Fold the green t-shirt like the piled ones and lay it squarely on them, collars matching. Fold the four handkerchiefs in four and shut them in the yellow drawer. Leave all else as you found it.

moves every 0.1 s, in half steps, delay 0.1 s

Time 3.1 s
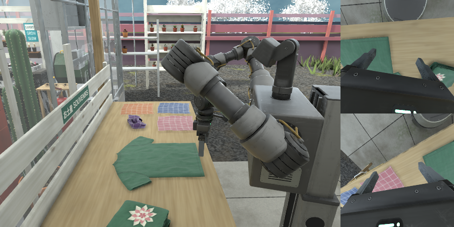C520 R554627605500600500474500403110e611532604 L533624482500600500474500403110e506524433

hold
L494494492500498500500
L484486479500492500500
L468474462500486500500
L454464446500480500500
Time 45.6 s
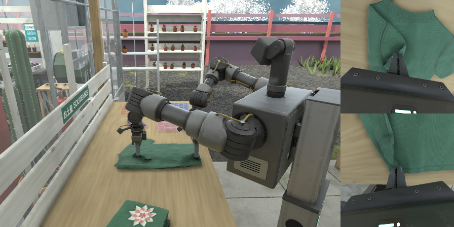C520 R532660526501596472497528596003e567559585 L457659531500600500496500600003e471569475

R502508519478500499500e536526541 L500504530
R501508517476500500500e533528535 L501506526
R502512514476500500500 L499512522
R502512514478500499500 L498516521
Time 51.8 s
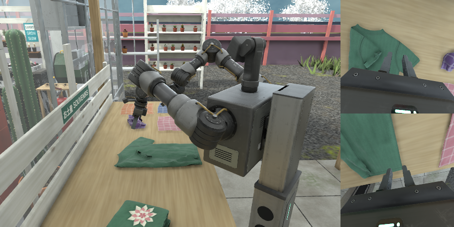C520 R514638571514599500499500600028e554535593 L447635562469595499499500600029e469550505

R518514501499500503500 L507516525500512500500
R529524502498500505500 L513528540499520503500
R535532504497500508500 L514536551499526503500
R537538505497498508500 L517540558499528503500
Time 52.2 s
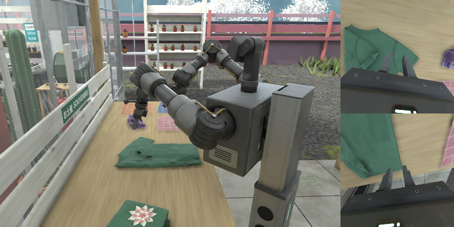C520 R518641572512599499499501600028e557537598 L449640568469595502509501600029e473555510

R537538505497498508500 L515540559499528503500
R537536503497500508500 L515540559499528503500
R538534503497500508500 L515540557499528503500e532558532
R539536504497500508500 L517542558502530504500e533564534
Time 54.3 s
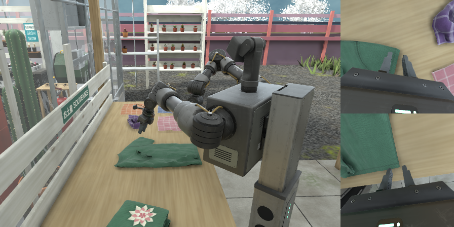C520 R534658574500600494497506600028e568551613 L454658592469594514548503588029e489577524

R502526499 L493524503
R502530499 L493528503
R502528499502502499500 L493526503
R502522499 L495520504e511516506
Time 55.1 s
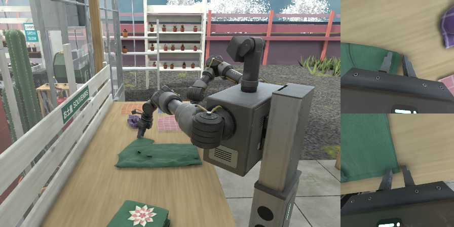C520 R534666574501600495497505600028e565559614 L452665593468594514547503588029e491582525

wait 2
R500500500
R500502500 L499502498
R500504500 L499504498
R499504498 L499506498
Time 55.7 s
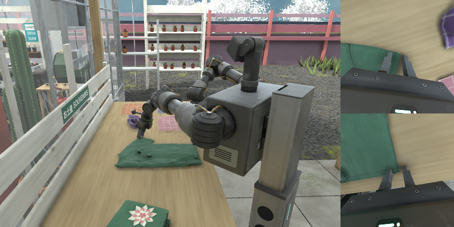C520 R534666574501600495498505600028e565560614 L452665593469594514547503588029e491582525

hold
R500502500
hold
hold
hold
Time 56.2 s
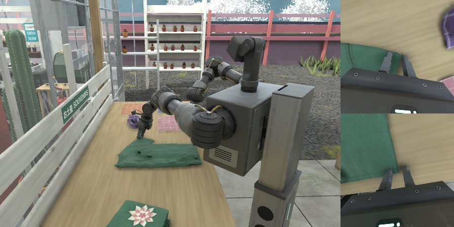C520 R534667574501600495497505600028e565560614 L452666593469594514547503588029e491583525

R500500500500498500486 L500500500503500507486
L500500500507500516500
R499498498 L502498499511502519500e473482488
R499498498499500503500 L504498498510502517512
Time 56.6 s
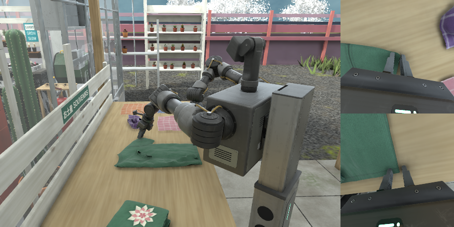C520 R534667574501600495497505600014e565560614 L452666593460590518547504588015e488580523

R499500498499500503514 L502498499507500510500
L502502499502500505500
hold
hold
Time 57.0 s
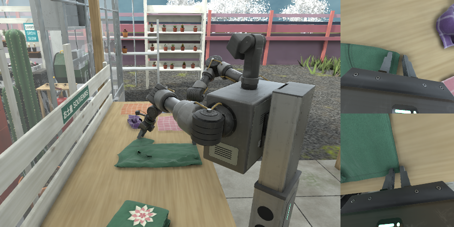C520 R534667574500600494497506600028e565560615 L452665593456587520547504588028e486579523

hold
hold
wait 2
R500502500 L500502500
L498502501
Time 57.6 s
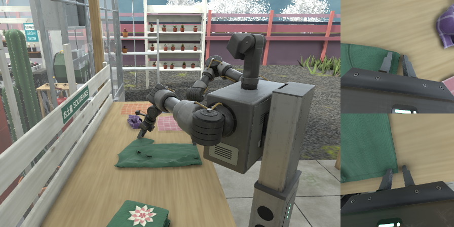C520 R534667574500600494497505600028e565560615 L452665593456587520547504588028e486579523

R500504500 L498504501
R500504500 L498504501
R500506500 L498504501
R500506500500500500495 L498504501500500500495
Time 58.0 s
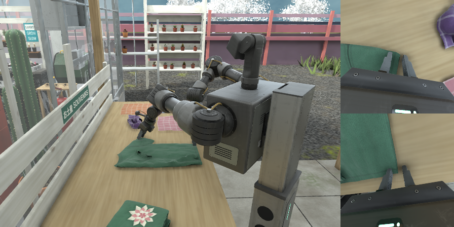C520 R534667573500600494497506600028e565560615 L452666593456587520547504588028e487580523

R501504497 L497504499
R500504496502500499490 L497504497500500500491
R500504496 L497504497
R500504496500500500495 L497506497501500497496
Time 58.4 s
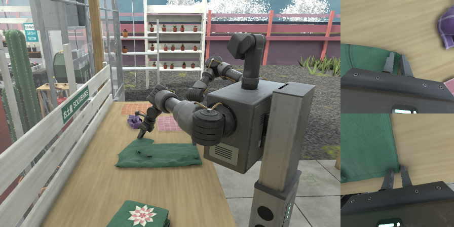C520 R534667573500600495497505600017e564560615 L452666592455587520547504588018e486580523

L496506495
R500504496500500500494 L496506495500500500493
R499504494500500500494 L496504495500500500493
R499506494 L496506495
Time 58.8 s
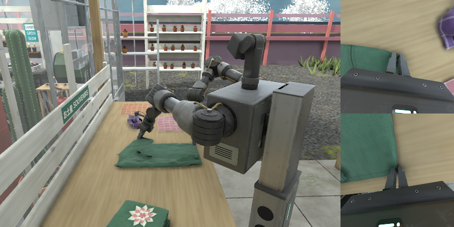C520 R534667572500600495497505600004e564560614 L451666591455587521547503588005e485579522

R499506494500500500495 L496506495499500498495
R501504493 L495506494
hold
hold
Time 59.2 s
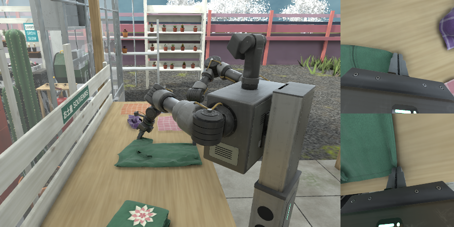C520 R534667571499600495497505600002e563560614 L451666591456587521548503588002e483578521

L499506498
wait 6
L499504498
R501500497499500498500 L499496498
R501494497501500497500 L500482496501498497500
R500486496503500497500 L501464488505496496500e468476483
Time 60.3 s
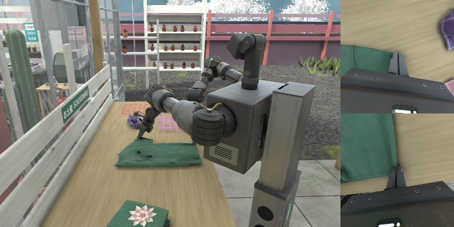C520 R534667571500600495497505600002e563560613 L451665590456587521547503588002e482577521

R499480494504500498500 L503452483506494493500e454470470
R499478494505500498500 L502448479507494490500e450470466
R501480493509500496500 L504448479509494490500
R502482490511502495500 L503450477510492489500
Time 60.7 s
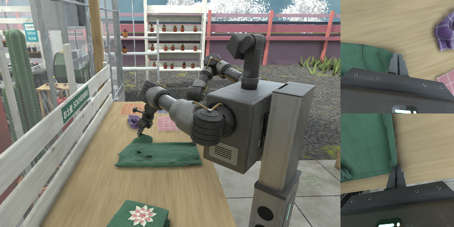C520 R534663570502600498497502600002e560556610 L451656587460589523544497590002e473570514

R501480487512502497500 L503452472511490486500
R500482485512500497500 L502454466511490486500
R499484483512500497500 L503458463511492486500
R499486483512500497500 L503464462511492486500
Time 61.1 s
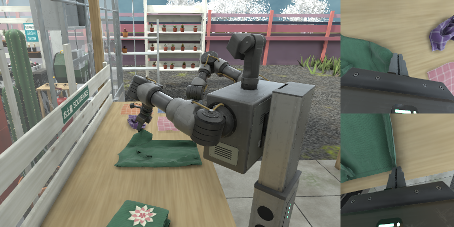C520 R534659567504600506497494600002e553551604 L452646581466590528537486592002e462563504

R501488482512500497500 L503472457513490485500
R500492480513500494500 L503478453515490485500
R502492479513502494500 L504482450514490483500
R502492479514502496500 L503484448512490484500
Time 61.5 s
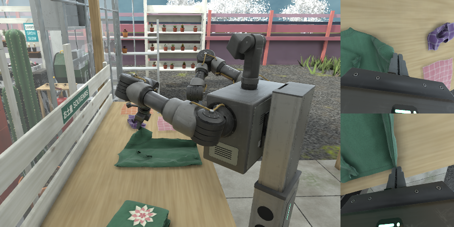C520 R535657563507599515497485599002e546548595 L453640572473590535529473592002e451561491

R500494480512500497500 L503488448513490485500
R502496479512500497500 L503490448513490485500
R502498479512502497500 L504494446512490484500
R501500478512502497500 L504498446512490484500
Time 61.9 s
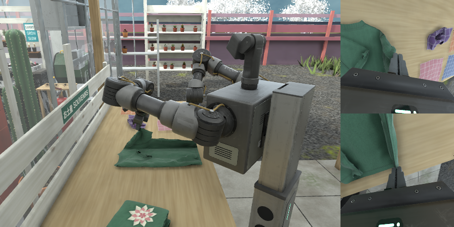C520 R535656559509597523498477597002e539547585 L453638561480589542519462590002e443562476

R499500478512500497500 L502504446513490485500
R500502480511500495500 L503510448513490485500
R500504480511500495500 L503516448513490485500e474524428
R501508482512500497500 L503518448513490485500
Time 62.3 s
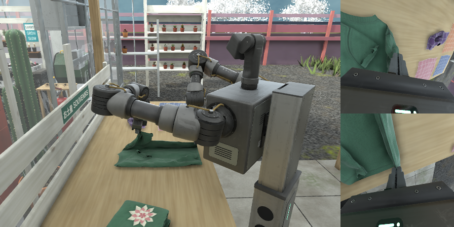C520 R535656555512594531497469595002e533548575 L454639550486586549508452587002e437566461

R501508482510502498500 L501520449513490485500
R501510482510502498500 L503524453513490485500
R502508484510500498500 L502526455513490485500
R501510487508500499500 L504530459513490485500
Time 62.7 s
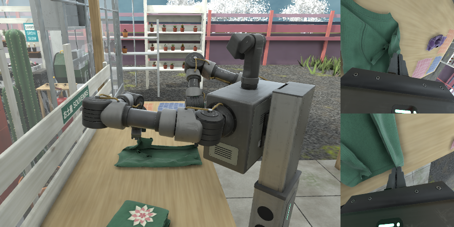C520 R535658551514591538498462592002e528551565 L455643540490582556496443582002e433574445

R501512487505500498500 L503534462513490485500
R501512488505500498500 L502538466513492485500
R501512488505500498500 L501540469513492485500
R501514488 L502542471515490485500
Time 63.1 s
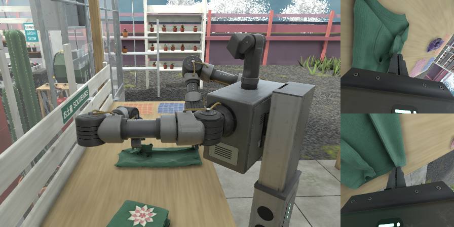C520 R535660548515589542497458591002e525554560 L455651532495577563485437576002e433584431

R500514489504500500500 L500542471513490485500
R501512493504500500500 L500534480512492488500
R502510495504500498500 L500522489509494491500
L501512497
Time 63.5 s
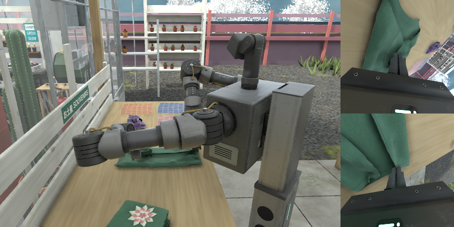C520 R535663546516588545497455589002e523557556 L455658527498572569474433569002e435593421

R500502500
hold
L502498499
hold
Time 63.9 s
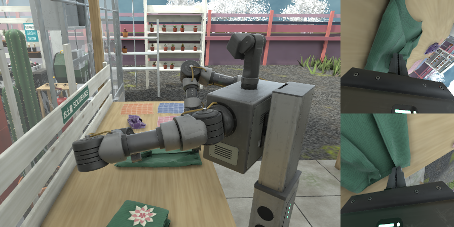C520 R535663546516588545497455589002e523558556 L455659527498571570472432568002e436593421

hold
hold
L500494500
L500486500
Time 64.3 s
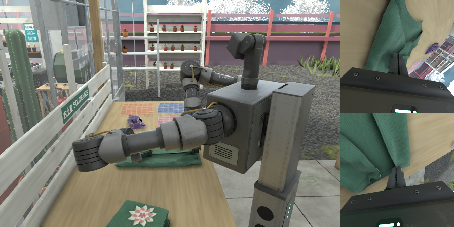C520 R535663546516588545497455589002e523558556 L455659527498571570472432568002e436593420

R500498500 L500478500e496478500
L499474498
R500498500501502502500e500504504 L498470496502498499500
R500498500e500506504 L499472494
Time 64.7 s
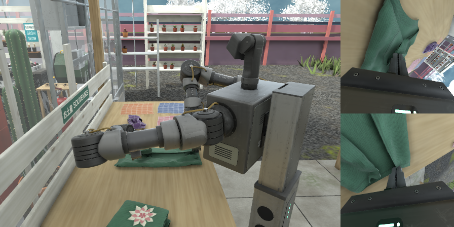C520 R535663546516588545497455589002e523558556 L455654526497571571472432567002e435589420

R501500497e499506503 L498488486
Re499508498 L497504479
R500502496 L498516477
L499520478
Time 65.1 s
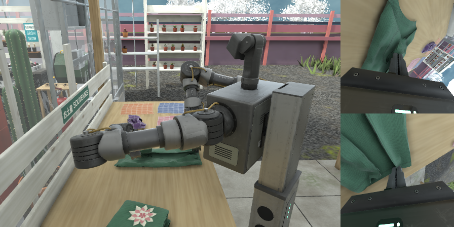C520 R535663546516588545498455589002e523559556 L455653523497571571472432567002e436589416

R501504497e498510501 L499524483
Re498512501 L501526487
R499502498 L501522493
L500516496
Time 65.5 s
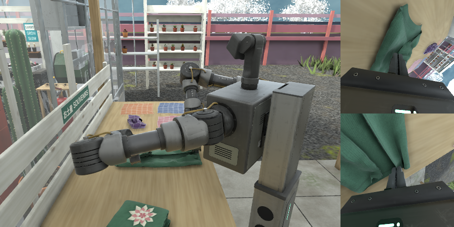C520 R535664545516588545498455589002e523560557 L455658520498571571472432567002e437591413

hold
R502500499
L500500500
hold
hold
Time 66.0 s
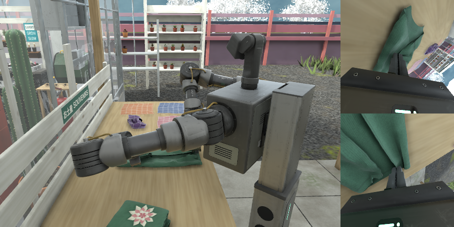C520 R535664545516588545498455589002e523560557 L455659520497571571472432567002e437592413

R501500502 L500496504
L500494509
R500500504 L498492516500502500500
R500500504500498500500 L498492521
L499492522
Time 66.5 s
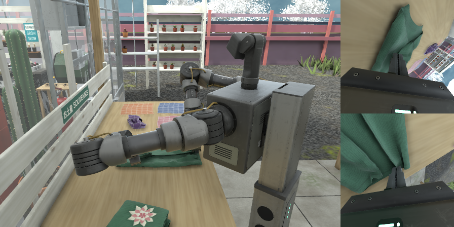C520 R535664546516588545498455589002e523560557 L454658522498571571472431567002e436592415

L497494523
L498496525
R501498502 L498498525
R501500502 L497502523
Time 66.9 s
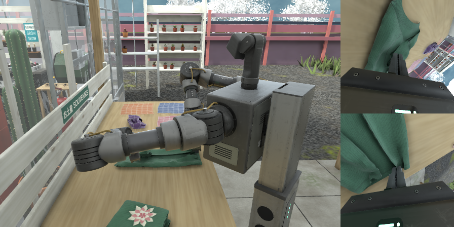C520 R535664546516588545497455589002e523560557 L454657527498571571472432567002e435592420

R501500502 L496506520
R501502502 L496508515
L497510508
hold
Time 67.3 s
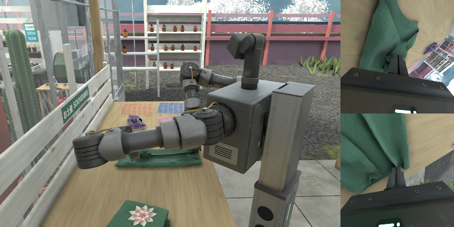C520 R535664546516588545497455589002e523560557 L453659531498571571472432567002e435593423

hold
hold
hold
R501496502 L501488502496500500500
R499490503498500501500 L501474502490502502500
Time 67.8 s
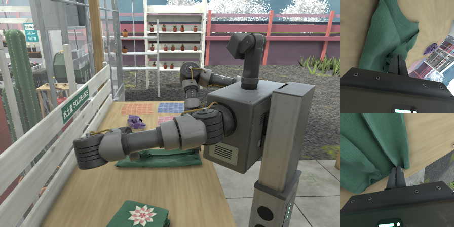C520 R535664546516588545497455589002e523560558 L453659530498571571472432568002e435592424

R499484507496500502500 L504458509486502504500
R500480511495500502500 L505452515483502506500
R501480513495500502500 L505448522481504506500
R501482513495500502500 L506448524479504507500
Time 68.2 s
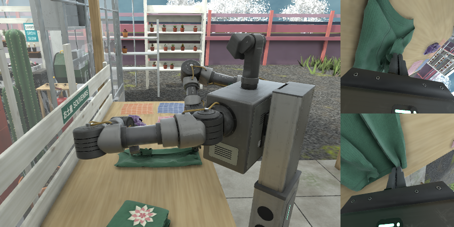C520 R535661548515589543497457590002e525556562 L453651533497577563475438574002e433582433

R501484513492500501500 L504452524477504508500e502428578
R499484513492500501500 L502454530475506509500e509426588
R500486515493500503500 L502456534475506509500e517430591
R500486515493500503500 L501460537475506509500
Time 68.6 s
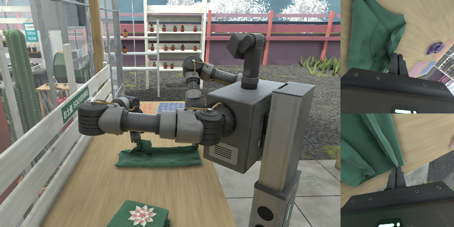C520 R535657550514592538498462592002e529552569 L454641538495586551482449584002e434568450

R500486515493500503500 L498464540475506509500
R499490518492500501500 L498470545474506510500
R500494520490498502500 L500480548475506509500
R501496522490498502500 L501490552477504508500
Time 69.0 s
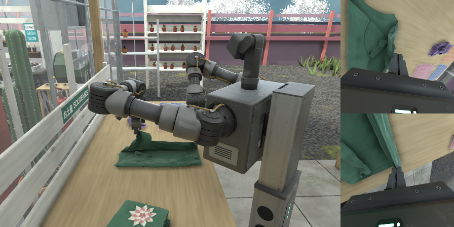C520 R535655554512594533498467594002e533550577 L454634547491593535488465593002e441558469

R501498522489500505500 L502496554479504507500e552462591
R499498522489500505500 L500496555482504508500e560460589
R500498524488500503500 L499496557482506508500e567466591
R500500524488498503500 L498500558480506509500e574476592
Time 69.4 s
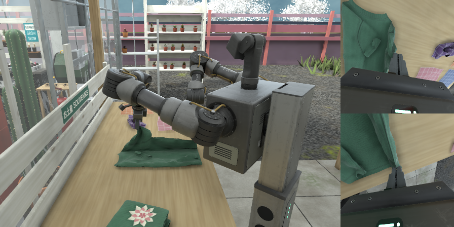C520 R535654558509596525498475597002e540549588 L453633558487597521492478597002e453551488

R500504524486498504500 L496510554484504507500e571492586
R500508524486500504500 L496520550487502506500
R499508518488500503500 L496526535491502504500
R498506510493500503500 L496524521493502503500
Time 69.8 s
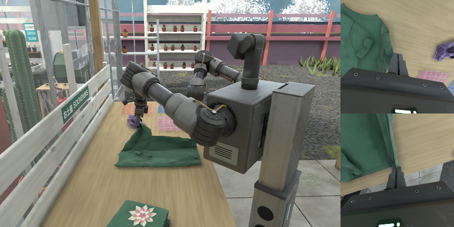C520 R535655563507598516499484599002e548551598 L453636569484598510496489599002e465552503

R499504503496500502500 L497516508
hold
hold
hold
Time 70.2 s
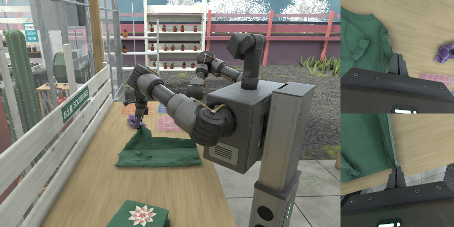C520 R534656564506599514498486599002e549552600 L452638571483598508496491600002e467554506

hold
hold
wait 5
R501498497502500499500 L501494493502500499500
R501496493504500498500 L501488482504500498500
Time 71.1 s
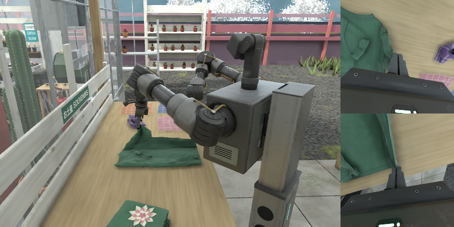C520 R534656564506599514498486599002e549551599 L452638571483598508496491600002e466553505

R501496488507500497500 L498482470510500498500
R500496485510500498500 L497482460514498496500
R500496480512500497500 L497486455515498495500
R499496478512500497500 L499494454516498493500
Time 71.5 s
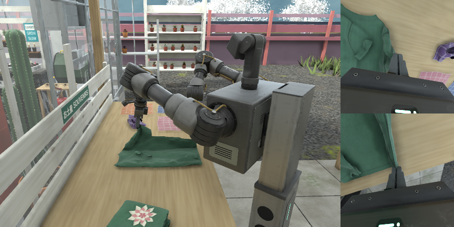C520 R535655562507598519498481598002e543550593 L452635564484598515495484599002e457550493

R501498478511500495500 L498502452518498492500
R501500478511500495500 L498506452518498492500
R501502478512502497500 L498508452519498494500
R501504478512502497500 L499510454517496494500
